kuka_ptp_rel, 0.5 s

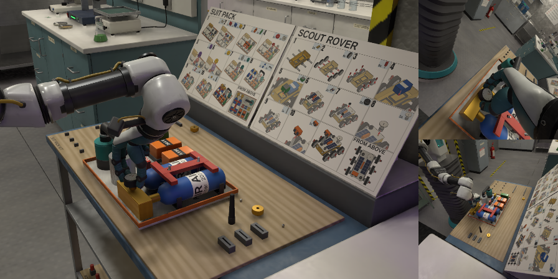R joints 45 26 50 55 -108 -101, 501 -375 68, 0 0 -100, -5 100 0, 32, tips 15 21 125, 24 68 126, 7 68 126, -10 41 66, -21 39 60. Torso joints 445. Base. Camera 53 -1090 535, 62 66 -42, 73 -69 0

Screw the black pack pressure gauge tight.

PTP_REL {A1 -22.06, A2 7.38, A3 31.57, A4 6.74, A5 24.10, A6 48.03}
GRIP(13.3)
SET_thumb({thumb_x 1.7, thumb_y 22.5, thumb_z -5.0})
SET_index({index_x -1.8, index_y -10.2, index_z -3.4})
SET_middle({middle_x -0.8, middle_y -6.4, middle_z -3.5})
SET_ring({ring_x 0.0, ring_y 0.0, ring_z -4.4})
SET_little({little_x 1.0, little_y 1.4, little_z -4.0})
